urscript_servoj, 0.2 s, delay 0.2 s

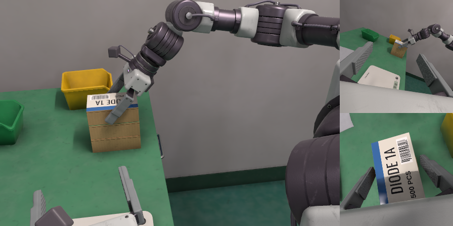R joints 73 27 -67 80 -60 -17 -97, 681 -50 118, 45 45 -77, 71 -71 0, 104. L joints -35 40 63 144 -48 17 -98, 370 300 289, 80 -60 -7, -59 -80 11, 104. Torso joints 680. Camera 57 519 659, 50 -66 -56, -80 -60 -1
servoj([1.2662, 0.4781, -1.1738, 1.3946, -1.0393, -0.3052, -1.6947]) # right
rq_move(0) # right
servoj([-0.6157, 0.6927, 1.0952, 2.5125, -0.8338, 0.3003, -1.7091]) # left
rq_move(0) # left
set_torso([0.680])

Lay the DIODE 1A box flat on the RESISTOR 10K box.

servoj([1.2924, 0.5180, -1.1507, 1.4763, -1.0986, -0.3036, -1.6293]) # right
servoj([-0.6166, 0.6917, 1.0966, 2.5140, -0.8338, 0.3006, -1.7086]) # left
